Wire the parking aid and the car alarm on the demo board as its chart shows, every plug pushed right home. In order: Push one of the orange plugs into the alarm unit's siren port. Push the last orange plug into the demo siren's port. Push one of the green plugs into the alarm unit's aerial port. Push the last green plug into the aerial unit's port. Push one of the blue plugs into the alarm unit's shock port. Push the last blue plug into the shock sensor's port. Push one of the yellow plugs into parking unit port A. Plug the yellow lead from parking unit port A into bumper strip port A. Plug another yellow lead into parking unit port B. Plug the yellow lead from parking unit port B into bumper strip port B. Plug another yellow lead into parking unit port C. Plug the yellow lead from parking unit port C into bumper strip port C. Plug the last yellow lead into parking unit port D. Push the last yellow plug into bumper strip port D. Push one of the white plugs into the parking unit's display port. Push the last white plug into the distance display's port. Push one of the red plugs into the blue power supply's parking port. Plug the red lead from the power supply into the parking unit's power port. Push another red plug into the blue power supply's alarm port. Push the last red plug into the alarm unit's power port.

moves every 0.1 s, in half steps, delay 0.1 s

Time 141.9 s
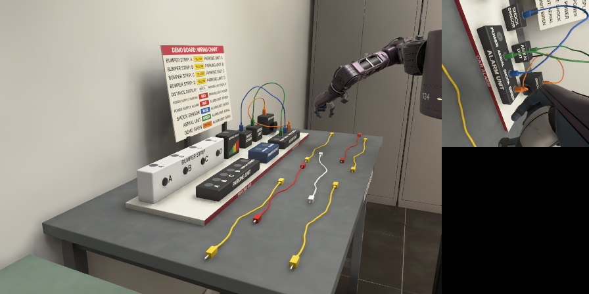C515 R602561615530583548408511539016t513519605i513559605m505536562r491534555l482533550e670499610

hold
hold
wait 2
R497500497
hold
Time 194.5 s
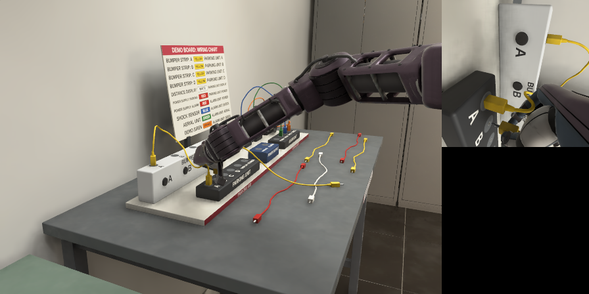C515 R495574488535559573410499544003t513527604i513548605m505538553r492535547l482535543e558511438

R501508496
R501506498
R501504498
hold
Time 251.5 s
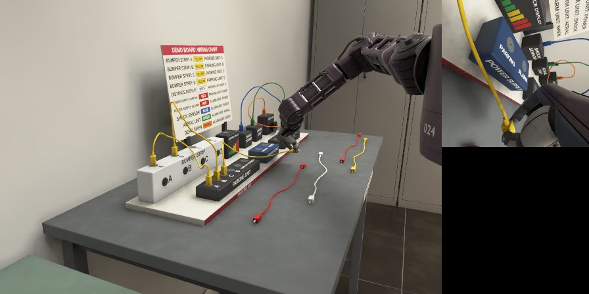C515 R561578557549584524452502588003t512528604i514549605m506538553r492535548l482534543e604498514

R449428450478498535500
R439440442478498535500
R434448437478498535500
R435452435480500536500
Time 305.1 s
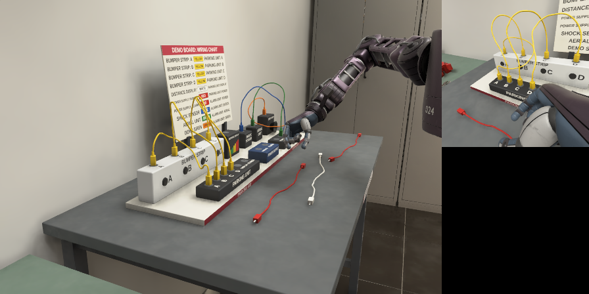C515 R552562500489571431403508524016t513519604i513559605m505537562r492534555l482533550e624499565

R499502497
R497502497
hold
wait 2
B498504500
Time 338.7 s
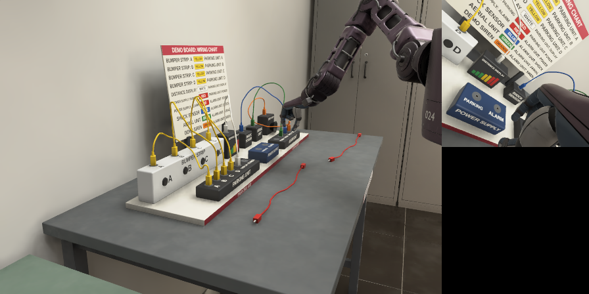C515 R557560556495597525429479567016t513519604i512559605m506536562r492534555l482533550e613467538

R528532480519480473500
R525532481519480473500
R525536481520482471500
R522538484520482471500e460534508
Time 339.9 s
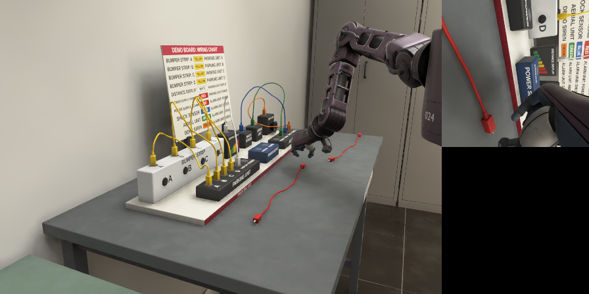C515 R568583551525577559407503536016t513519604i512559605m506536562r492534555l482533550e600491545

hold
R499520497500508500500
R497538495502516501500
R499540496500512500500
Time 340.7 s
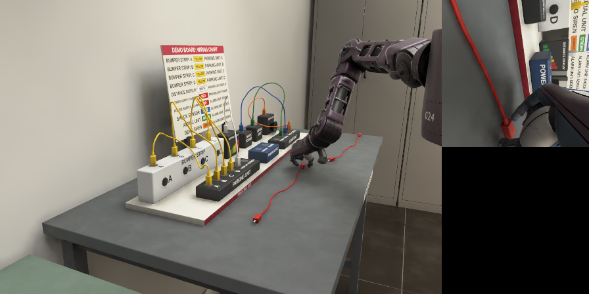C515 R568591550529577557410503543016t513519604i512559605m506536562r492534555l482533550e604503547

hold
Rt499505500i500494500
hold
Rt500505500i501494500
Rt500504500i501494500
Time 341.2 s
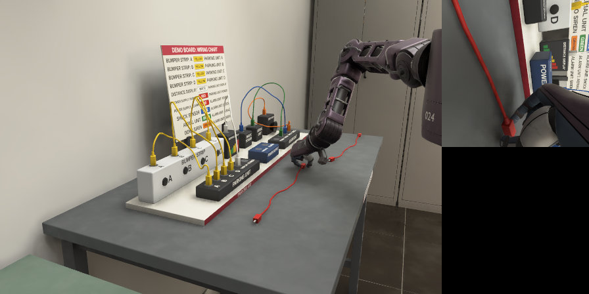C515 R568591550529577557410502543009t512523604i513554606m506536563r492534555l482533550e604503547

Rt500504500i500494500
Rt500504500i500494500
Rt500502500
Rt501504499i501494498m500501499
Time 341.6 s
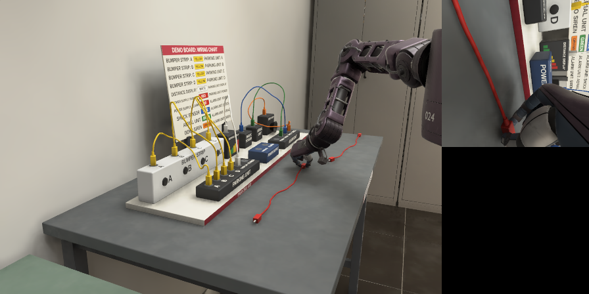C515 R568591550529577557410502543004t512526605i513549606m506536563r492534555l482533550e604503547

Rt501509497i502490496m500500498r500500498l500501498
Rt501513496i502488495m500500497l501500498
Rr500500497l501500498
Rt501513496i502488496m500500497l501500498
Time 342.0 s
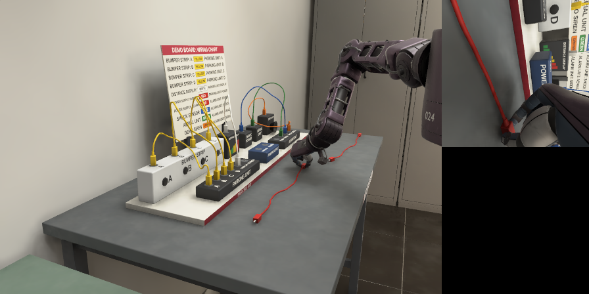C515 R568591550529577557410502543003t513527604i513548605m506536561r492534554l482533549e604503547

Rr500500498
Rm500500497r500500498l500500498
hold
R499496497m500500497r500500498l500500498
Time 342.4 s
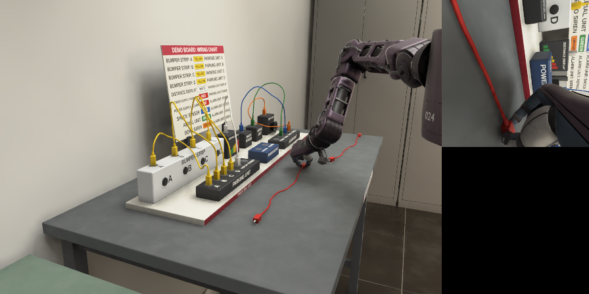C515 R568591550529577557410502543002t512527604i513548606m506536557r492534551l482533546e604503547

R501478498
R501458498496502505500t502513496m500500498r500500498l500501498
R503450499489506513500
R502450501481512521500
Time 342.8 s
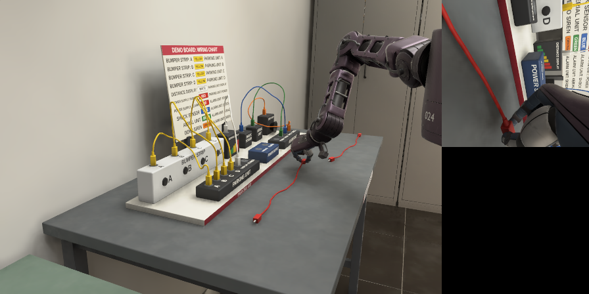C515 R568586550528579555410501544002t512527604i513548606m506537554r492534549l482534544e603497546

R501450503477514526500m500501499r500501499l500501499
R499452504476516528500
R494456506476516528500
R487458508476516528500e521442482
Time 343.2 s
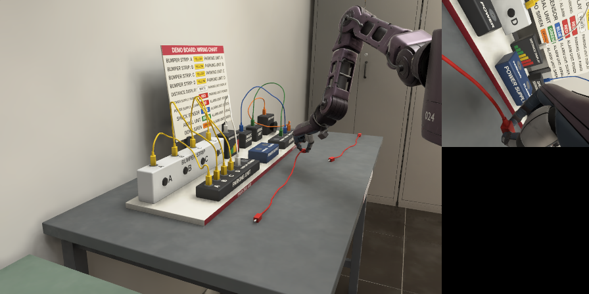C515 R568577550516591539416492553003t512527604i513548606m506538553r492534548l482535543e602479542

R480460510477514526500m500500499r500501499
R475464513477514526500
R473470512476514528500
R470472513476514528500
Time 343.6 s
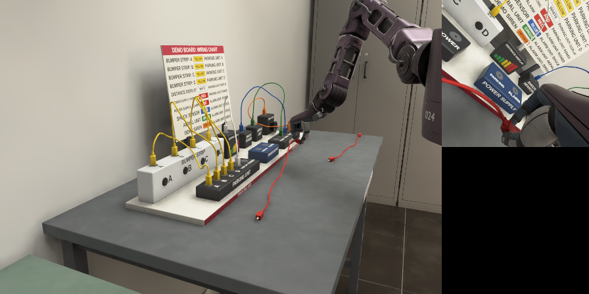C515 R563569552501598522424487563003t512527604i513548606m506538553r492535547l482535543e607469539

R468476515476514528500
R465478516476514528500
R465480516477514526500
R464482513477514526500
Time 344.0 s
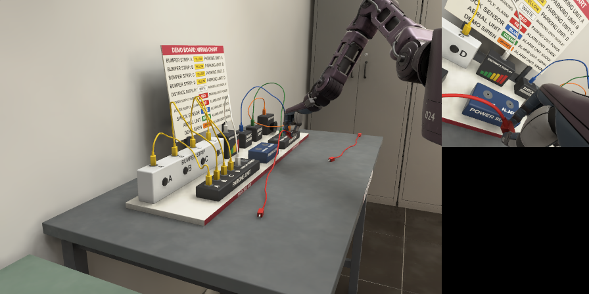C515 R557565555485599507432484572003t512527604i513548606m506538552r492535547l482535543e615469539

R464484513476514528500
R463486515478514529500
R463488515478516529500e532544517
R463490515476516528500e536554518
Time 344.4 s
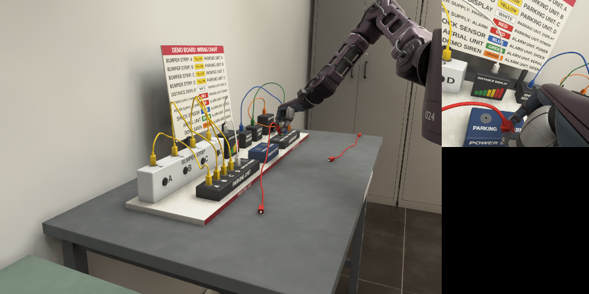C515 R549562558466594493443486581003t512527604i513548606m506538552r492535547l482535543e620473541

R463490515476514528500e534560518
R462492515476514528500e527558515
R462496515477516524500e510560514
R462502513478516522500e503552511
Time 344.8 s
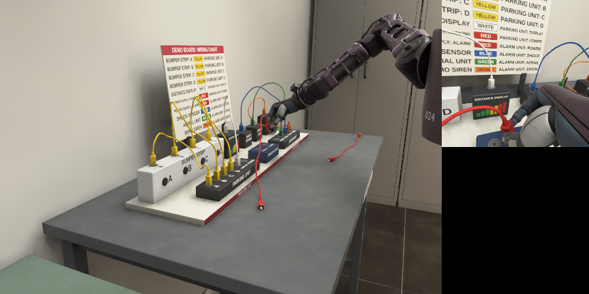C515 R540559561447583482455490589003t512527604i513548606m506538552r492535547l482535543e627485545

R472508510482512522500e503552509
R484514505486508518500e506548506
R489516503488508517500e509552505
R491520501489506515500e505550504
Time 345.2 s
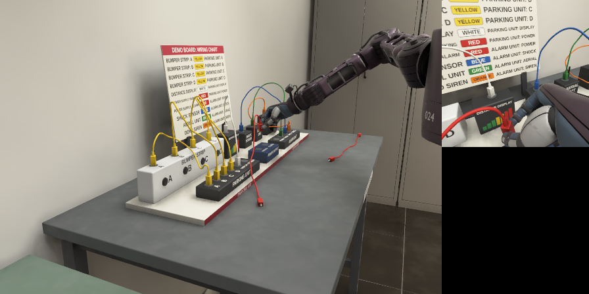C515 R534561563434571476464497593003t512527604i513548606m506538552r492535547l482535543e628495547

R489528501492506512500e501548504
R491534501496504507500
R494522500
hold
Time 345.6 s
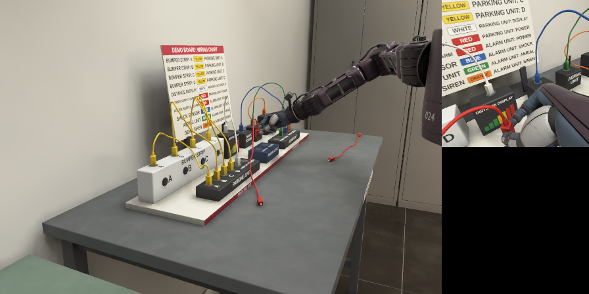C515 R532567564427563475468500595003t512527604i513548606m506538552r492535547l482535543e628505547

R499500497
hold
hold
Rt503513496r499501500
hold
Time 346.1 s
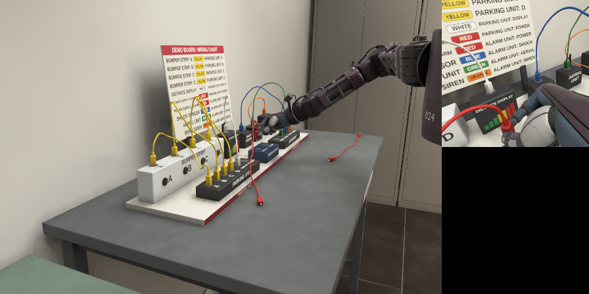C515 R532567564427563475468500595003t512527604i513548606m506538552r492535547l482535543e628505547

R501498498
hold
hold
hold
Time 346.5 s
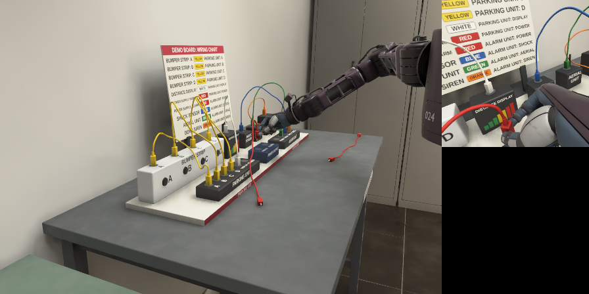C515 R532567564427563475468500595003t513527604i513548606m506538552r491536547l482535543e628505547

R501502496e505508497
R502504494498500499500e507510498
R502506492e503510499
R502506492498500499500e503510499
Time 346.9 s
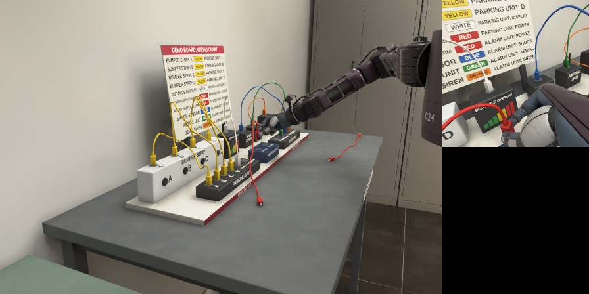C515 R532568564427563475468500595003t513527604i513548606m506538552r491536547l482535543e629506547

R502508492498500499500e503512499
R502508492498500499500e504508499
R502508492498500499500e503510499
R502506492498500499500e503512499
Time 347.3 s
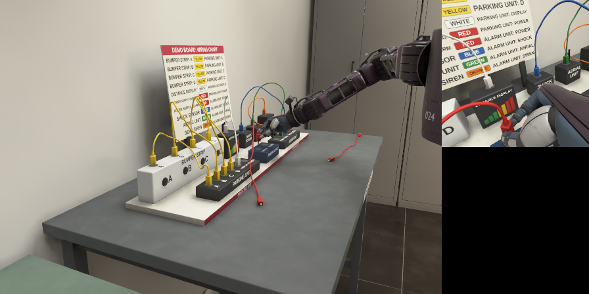C515 R533570563427563474468502595003t513527604i513548606m506538552r491536547l482535543e629508547

R502508494498500499500e503510499
R501510496e498512499
R499510497e498512499
R499510497e498512499
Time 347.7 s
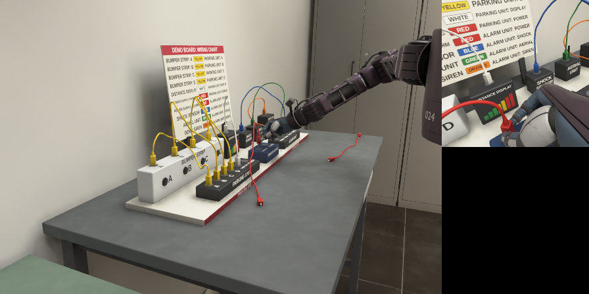C515 R533572562427563473468503595003t513527604i513548606m506538552r491536547l482535543e630510547

R501510498e498510499
R501508498e498510499
R501508498
R499508497
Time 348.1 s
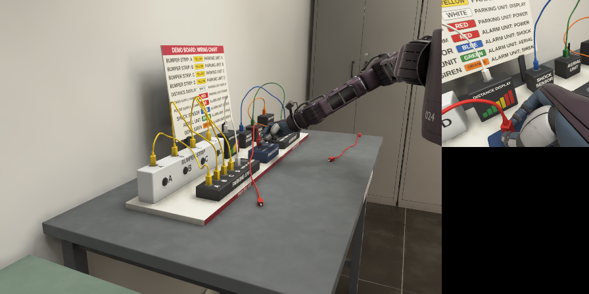C515 R533574562427563473468503595002t513528604i513548606m506538552r491536547l482535543e630512547

hold
R499498497
R499498497
hold
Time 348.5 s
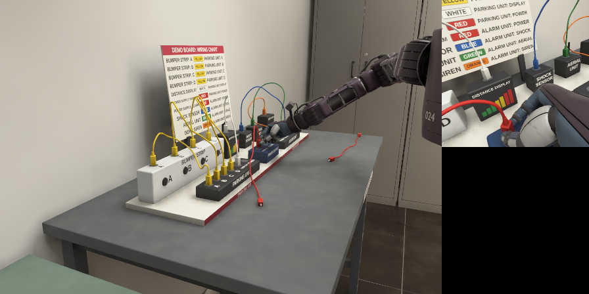C515 R533575562427563473468503595003t513528604i514548606m506538552r491536547l482535543e630513546

hold
hold
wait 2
R499500497t502520492i504479490m500500501l500500501
R499502496t504530485i506470482
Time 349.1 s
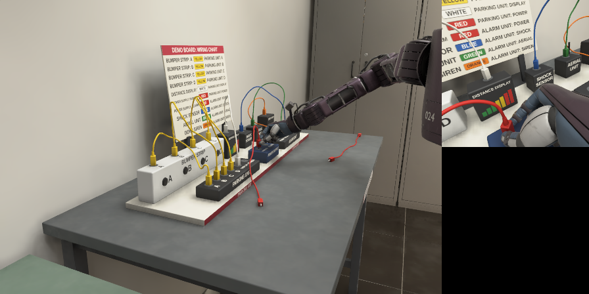C515 R533575562427563473468503595003t513528604i514548606m506538552r491536547l482535543e630513547

R499506496t504532484i507469481
R499508496i507469481
R500508494l500500499
R498510493m500500499
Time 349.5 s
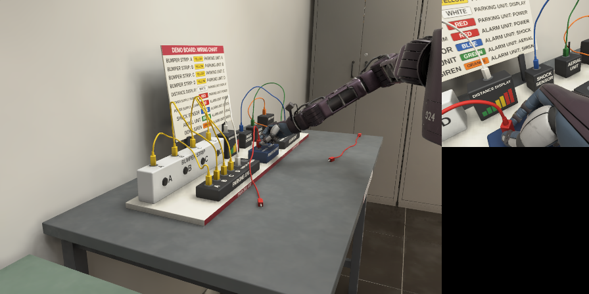C515 R533575562427563473468503595001t513528604i514547606m506538553r491536547l481535543e630514546

R497512495e501514498
R499514496e503518497
R499516496e503518497
R499516496
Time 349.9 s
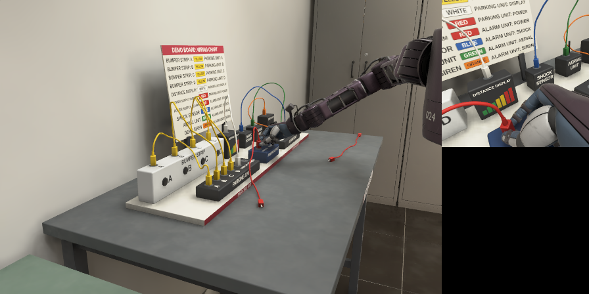C515 R533576561427563474468502595001t513528604i514547606m506538553r491536547l481535542e630516546

R497514495
R497516495
R497516495e499516497
Re501512498
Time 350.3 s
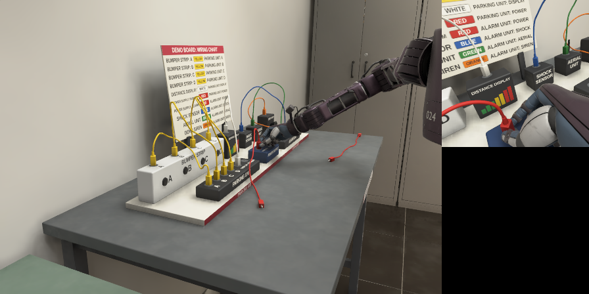C515 R533577562426562474468502595001t514529604i514547606m506538552r491536547l481535542e630517546

hold
hold
hold
R499506496t501517494i503482493
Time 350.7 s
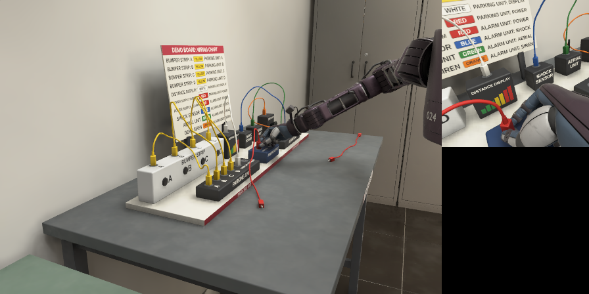C515 R533577562426562474468502595001t514529604i514548606m506538552r491536547l481535542e631518546

R499496497500500500500t500499500i500499500
Rt500498500i500502500
R499498497t500496500i500503500
Rt501491500i500511499m500500502r500500501l500500501
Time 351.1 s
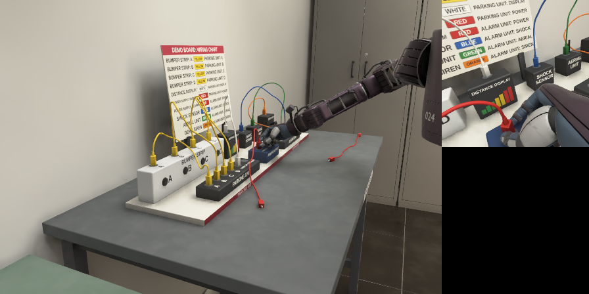C515 R533577562426562473468502595005t514526604i513550606m506538552r491536547l481535542e631518545

R503496499t500491500i500511499m500499506r500500503l501498504
R513484504t499496500i499507499m500499504r500498505l501499503
R525464508500498500500m499500505r500499503l501499505
R533438509501494498500i500499500m499500505r500499504
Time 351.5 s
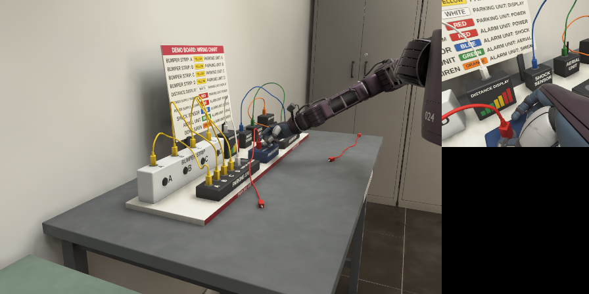C515 R535574562426562473468502595017t513519604i513560605m506537557r491535551l482534546e633517545

R539420502503486499500r501499503l500499503
R545424473505474497500r500499503l500500501
R551444441505466497500l500500501
R552468418506462496500m500500501r500500501
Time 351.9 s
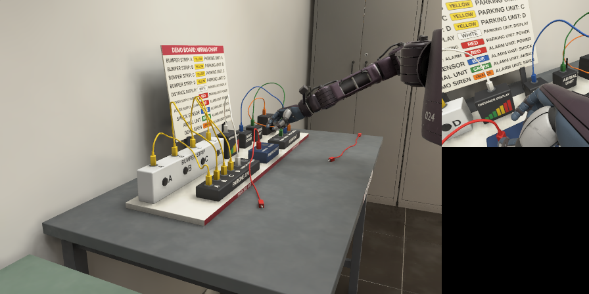C515 R544560560431564466456501590016t513519604i513560605m505536562r492534555l482533549e642504544

R546486405506462496500
R527500397506460496500
R506508392506460496500
R485516392506460496500
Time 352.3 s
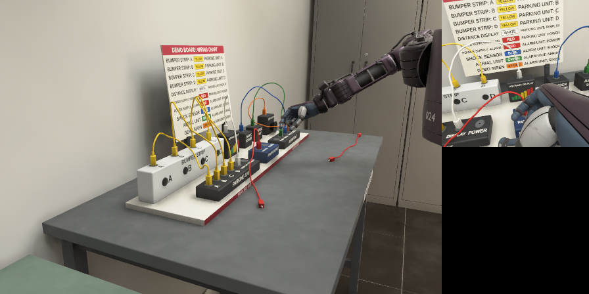C515 R552557543443568454436499577016t513519604i513559605m505536562r492534555l482533550e650496540

R468518391506460496500
R456520395506462496500
R451520398506462496500
R449518399506462496500
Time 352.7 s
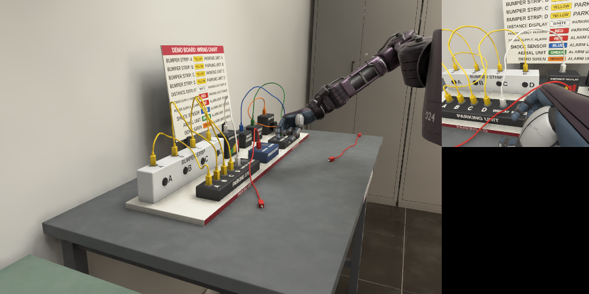C515 R547561521459572443418498557016t513519604i513559605m505536562r492534555l482533550e640497544

R450518402506462496500
R451520400506462496500
R451522400506462496500
R451528400506462496500
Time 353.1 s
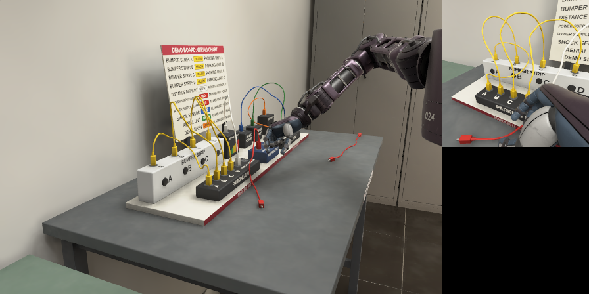C515 R538565500478575438405499532016t513519604i513559605m505536562r492534555l482533550e619499548

R454536409506464496500
R466552430506466496500
R479562455505470497500
R490560478504480499500
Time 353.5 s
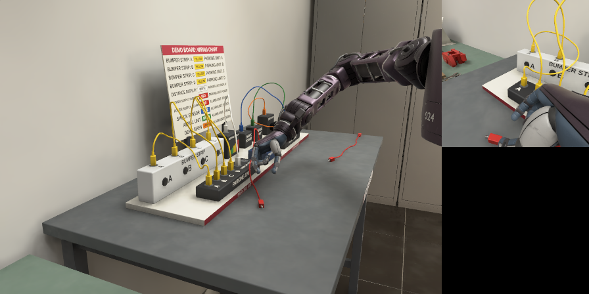C515 R529575481500578437400503504016t513519604i513559605m505536562r492534555l482533550e602513546

R497548491
R501528498
hold
R503500499
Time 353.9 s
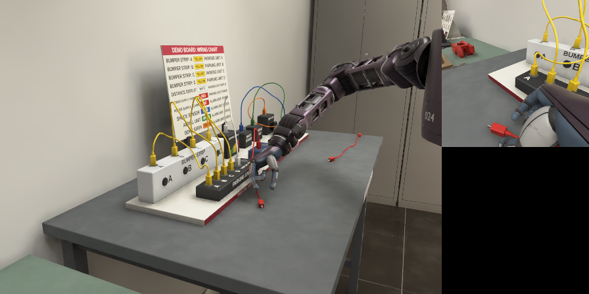C515 R528584479504579438400503498016t513519604i513559605m505536562r492534555l482533550e597520544

hold
R501500498
R497504491
R491512476500502500500
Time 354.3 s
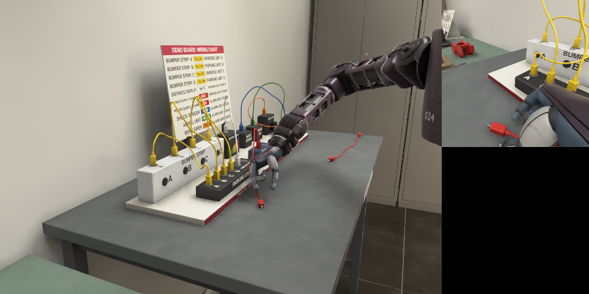C515 R528584479503579439400503498016t513519604i513559605m505536562r492534555l482533550e597520544

R487520468e488542486
R487528468500502500500e489546484
R490532478
R496526488
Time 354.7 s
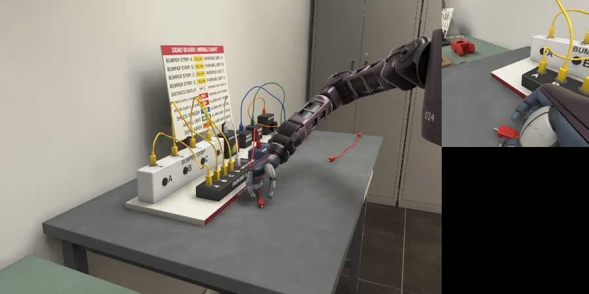C515 R525588474503579438400503499016t513519604i513559605m505536562r492534555l482533550e595527542

R499516496
R503508499
hold
hold
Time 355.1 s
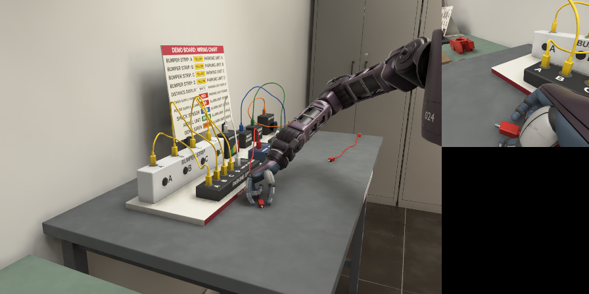C515 R525592473503579438400503499016t513519604i513559605m505536562r492534555l482533550e594530540

hold
Rt500504500i500496500
hold
Rt500504500i500496500
Rt500504500i500496500
Ri500496500
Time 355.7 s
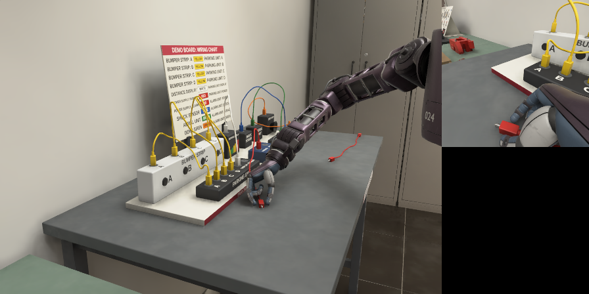C515 R525592473503579438400503499011t513523604i513556605m505536562r492534555l482533550e594530540

Rt500503500i500496500
Rt499504500i500496500
Ri500496500
Ri500495500
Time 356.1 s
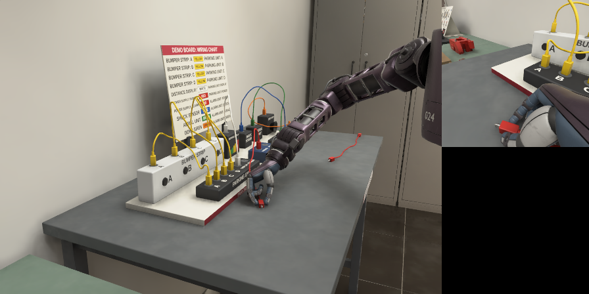C515 R525592473503579438400503499004t513527604i513551605m505536562r492534555l482533550e594530540

Rt500503499i500497499
Rt501508497i501493497m500500498r500500498l501500499
Rt501512496i502489496m500500497l501500498
Rr500500497
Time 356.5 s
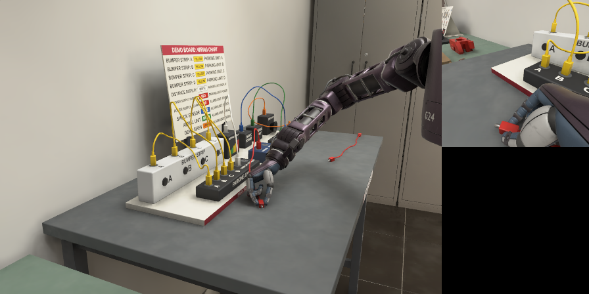C515 R525592473503579438400503499003t513528604i513550605m505536562r492534555l482533550e594530540

Ri502489496m500500497l501500498
Rr500500498l501500498
Rm500500497r500500498
Rt501512496r500500498l500500498
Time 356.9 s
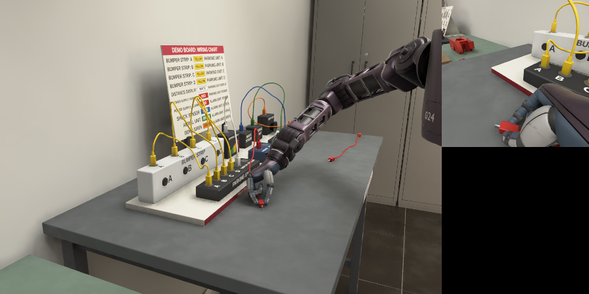C515 R525592473503579438400503499002t513528604i514549605m505537559r492534552l483533547e594530540

R501496498
R501476498502500501500m500500498r500500498l500500498
R499454497506498502500
R501440496516492507500
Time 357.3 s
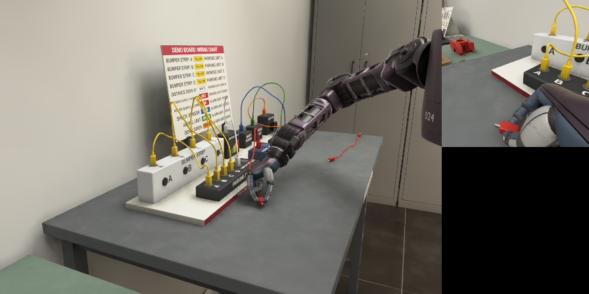C515 R525590473502579439400503499002t513528604i514549605m505537556r492534550l482533545e594529541

R503436497525488513500m500500498r500501499l500501499
R505434504531484514500
R506436513533484515500
R511442525533484515500t502511497m500501499r499501499l500501499
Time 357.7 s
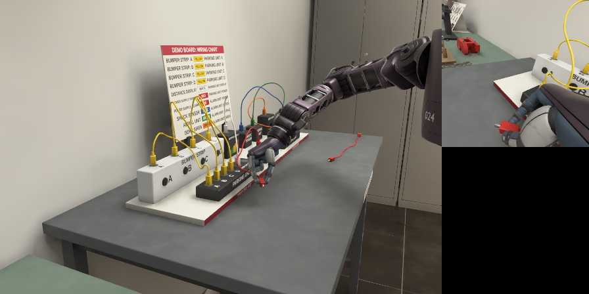C515 R525576474500589455401495490002t513529604i514549605m505537554r492534548l482534543e595523543

R515448532533484515500
R517454539534484518500
R517462544534484518500
R518466548533484515500
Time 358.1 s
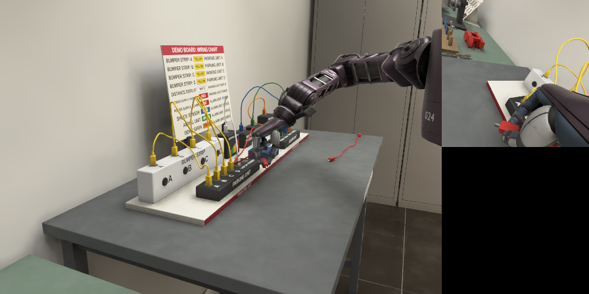C515 R528567481494596474403488479002t513528604i514549605m505538553r491535547l482535543e599514545

R519470550533484515500
R519474552533486515500
R516478554533486515500
R511480556533484515500
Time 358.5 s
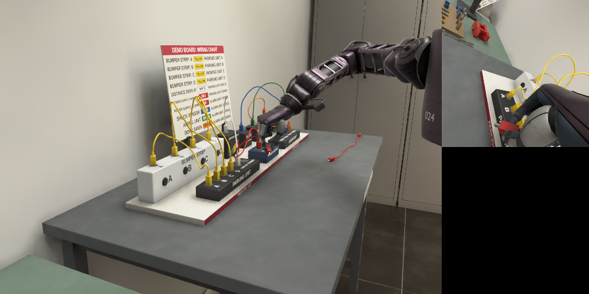C515 R532560494483598499408484463002t513528604i514549605m505538553r491535547l482535543e607504547

R507484557535484516500
R500488559535484516500
R492492556533486515500
R484498556533486515500
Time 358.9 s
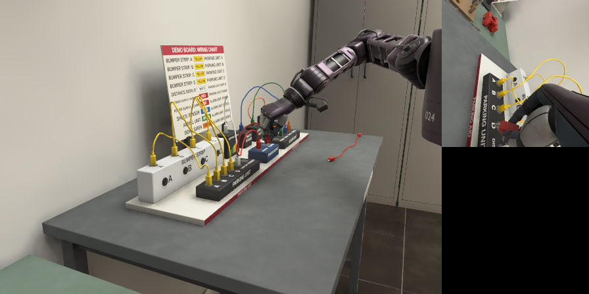C515 R532557507471593520415484449002t513528604i514549605m505538553r491535547l482535543e614495547

R478502556533486515500
R472508554535484516500
R469512551534484518500
R465518548534484518500
